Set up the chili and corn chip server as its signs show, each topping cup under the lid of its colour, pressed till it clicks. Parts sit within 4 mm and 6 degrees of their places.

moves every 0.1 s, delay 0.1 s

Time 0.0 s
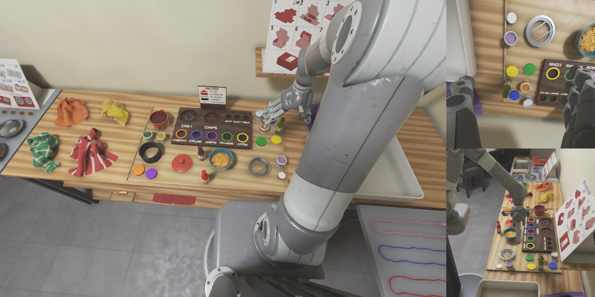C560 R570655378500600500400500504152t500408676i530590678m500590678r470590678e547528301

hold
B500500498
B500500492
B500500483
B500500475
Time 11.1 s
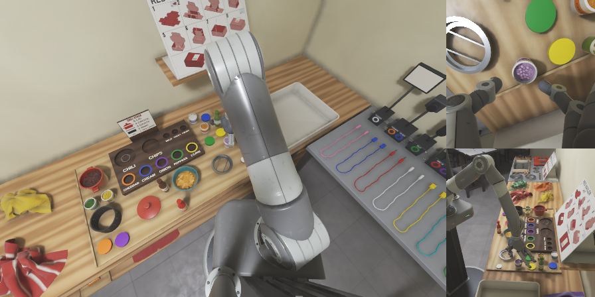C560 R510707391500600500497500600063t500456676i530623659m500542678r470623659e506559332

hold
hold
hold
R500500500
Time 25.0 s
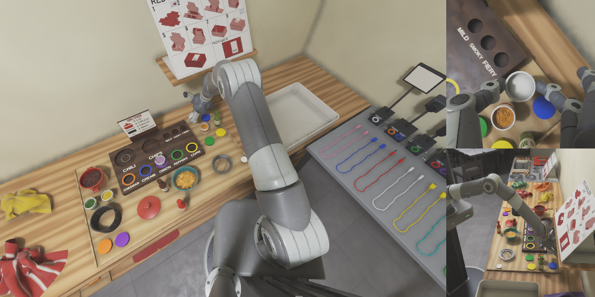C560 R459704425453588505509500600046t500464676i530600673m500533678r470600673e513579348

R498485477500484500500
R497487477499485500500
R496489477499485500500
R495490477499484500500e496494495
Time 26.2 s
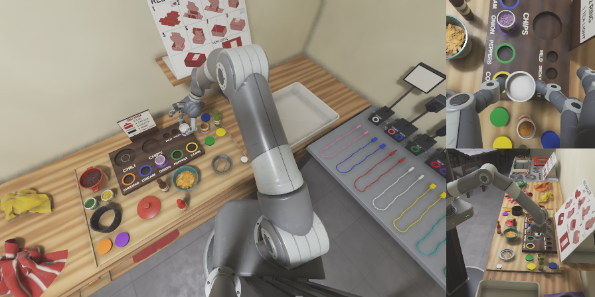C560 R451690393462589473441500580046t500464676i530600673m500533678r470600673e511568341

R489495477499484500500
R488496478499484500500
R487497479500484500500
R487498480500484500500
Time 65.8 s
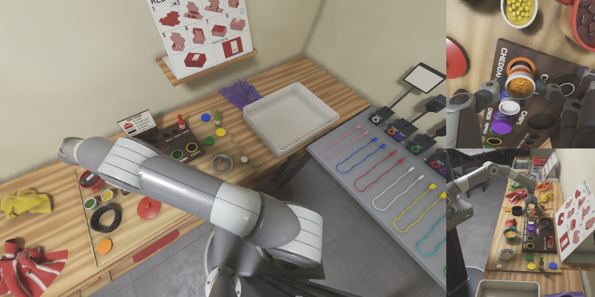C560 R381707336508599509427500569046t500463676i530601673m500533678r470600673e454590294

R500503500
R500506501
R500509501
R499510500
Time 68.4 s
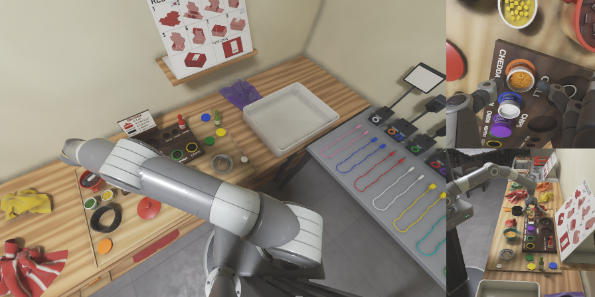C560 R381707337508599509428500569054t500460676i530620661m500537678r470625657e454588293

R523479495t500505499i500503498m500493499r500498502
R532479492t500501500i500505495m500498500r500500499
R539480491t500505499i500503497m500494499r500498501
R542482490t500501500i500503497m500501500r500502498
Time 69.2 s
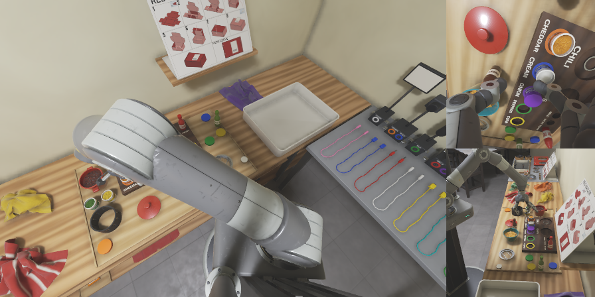C560 R412690329507599509428499569046t500464676i530624657m500533678r470624657e472553287

R533491492r500501499
R528496494r500504497
R521500496
R513503497r500502498
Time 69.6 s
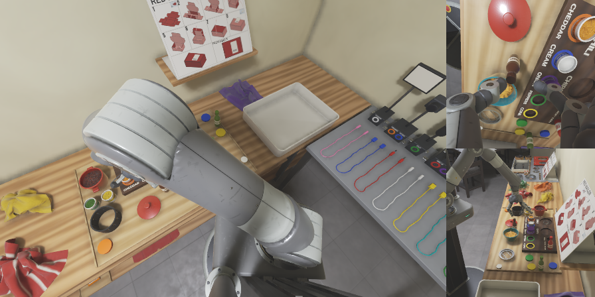C560 R426688326507599509428499569046t500464676i530624657m500533678r470624658e479546285

R507505499
hold
R500501500
hold
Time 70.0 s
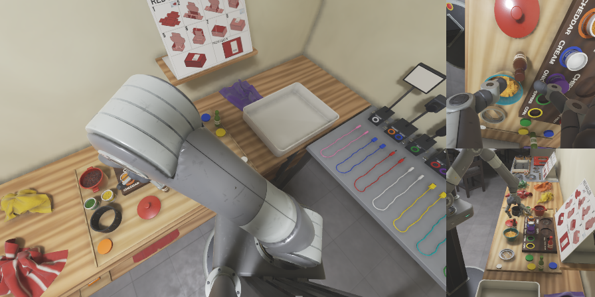C560 R429689325508599509428500569046t500464676i530624657m500533678r470625657e479546285

hold
R500504500
R501509500
R501515500
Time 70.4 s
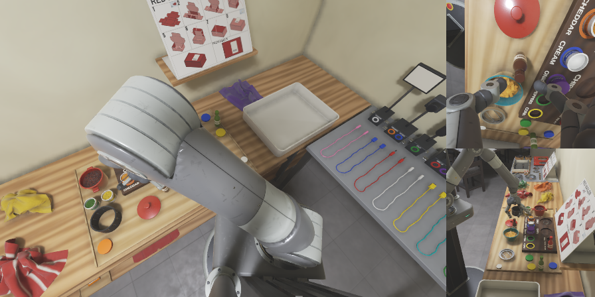C560 R429691325508599509428500569046t500464676i530624657m500533678r470625657e478547285

R500519500
R500521500
R500522500
R500520500
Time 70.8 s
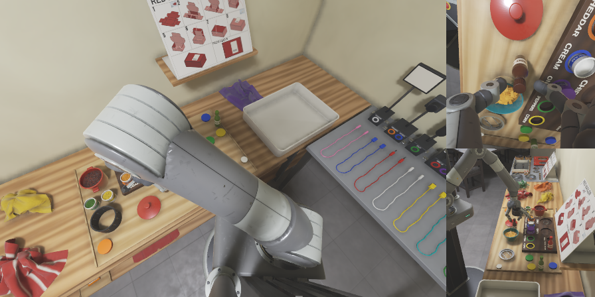C560 R429700325508599509428500569046t500464676i530624657m500533678r470625657e473553287

R500518499
R500515499
R501512500t500504500m500496500
R501508500
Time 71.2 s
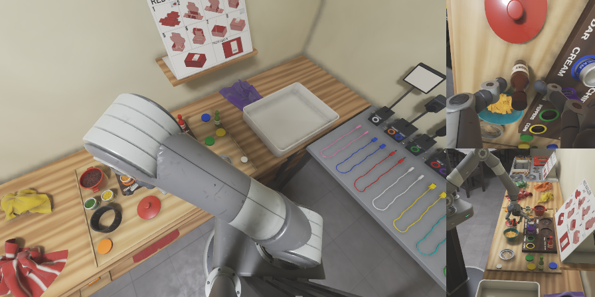C560 R429707325508599509428500569045t500465676i530624657m500533678r470625657e470557289

R501506500t500505500m500496500
R500503500t500504500m500496500
Rt500504500m500496500
R500500500t500504500m500496500
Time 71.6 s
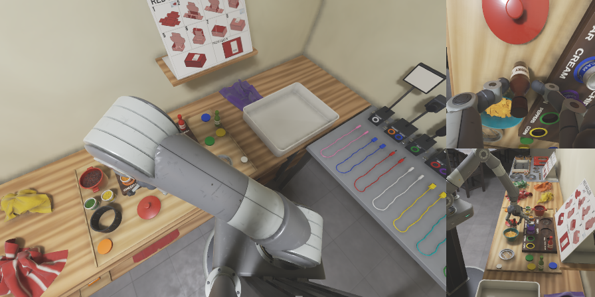C560 R429709325508599509428500569034t500470676i530624657m500527678r470625657e469558289

Rt500504500m500496500
Rt500501500m500498500
Rt500503499i500497502m500494498r500497503
Rt500506498i500493506m500490497r500493506
Rt500507498i500492506m500489497r500493506
Rt500508498i500492506m500488497r500492506
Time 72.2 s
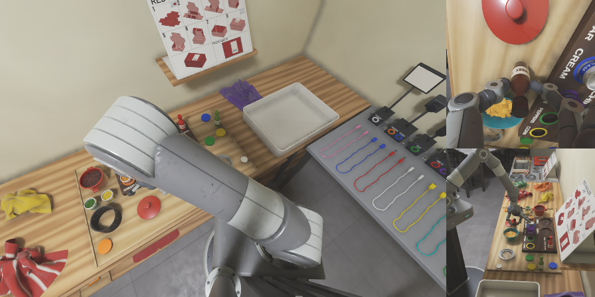C560 R429709325508599509428500569031t500471676i530620661m500526678r470621660e469558289

Ri500492506r500492506
R500498500i500492505r500492506
R500492500i500492505r500492505
R501485500i500492505r500492505
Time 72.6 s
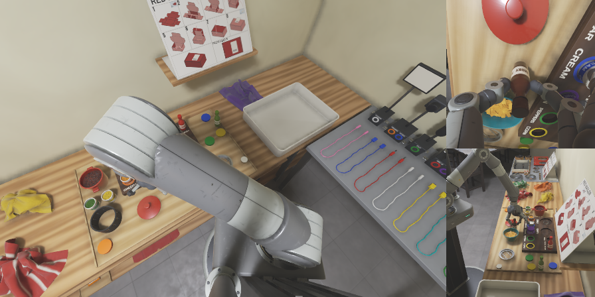C560 R429708325508599509428500569031t500472676i530610668m500526678r470612667e470557289

R501476501500501500500i500492505r500492505
R502467504500502500500i500492504r500492505
R503460509500502499500i500492504r500493504
R506455514500502499500i500493504
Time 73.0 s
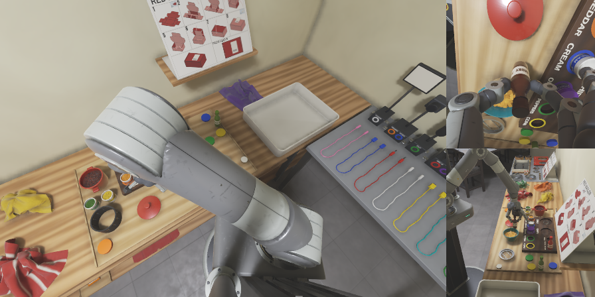C560 R430696327508599509429500570031t500472676i530601673m500526678r470602673e477549287

R508456522500503500500
R510460530500504500500
R511466537499504499500i500498501r500498501
R511473542499503499500
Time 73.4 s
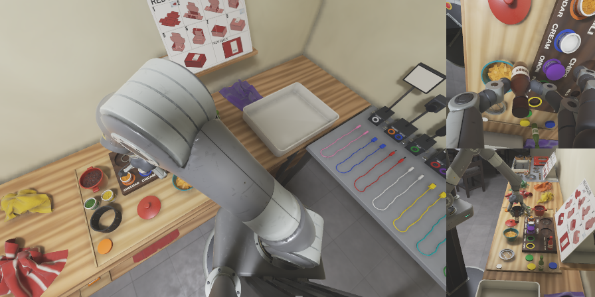C560 R433678338509599508432499574031t500472676i530595676m500526678r470599675e487542289

R510480546500503500500e505502514
R509486548500504500500
R506492550500503500500
R503496552501503500500
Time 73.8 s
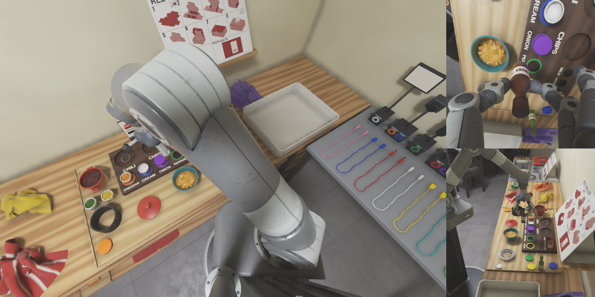C560 R437669358509599507436500577031t500472676i530595676m500526678r470598675e488544298

R501500552501504500500
R498502551500504500500
R495505551500503500500
R493508551501503500500
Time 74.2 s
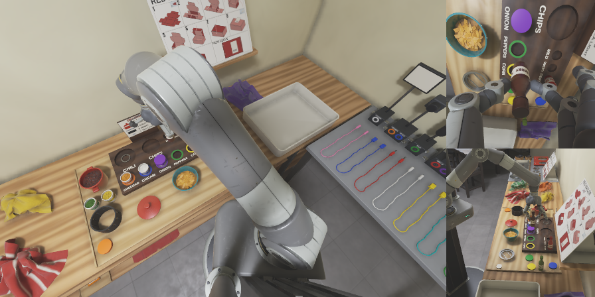C560 R437670382510599506441501581031t500472676i530595676m500526678r470598676e484556311

R490513548501503500500
R488518545501503501500
R488525539501503501500
R490530531501503501500
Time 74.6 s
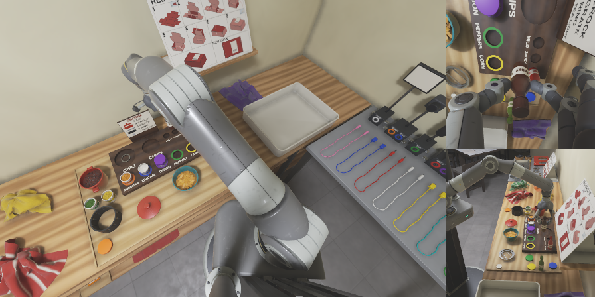C560 R433677403511599506445501583031t500472676i530595676m500526678r470598676e480576325

R493530520
R495527511501501501500
R497522505
R499516501501501500500
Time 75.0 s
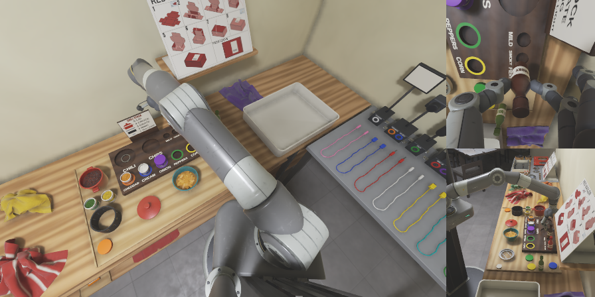C560 R430690411511599505447501585031t500472676i530595676m500526678r470598676e478590331

R500508500
hold
hold
R500499499
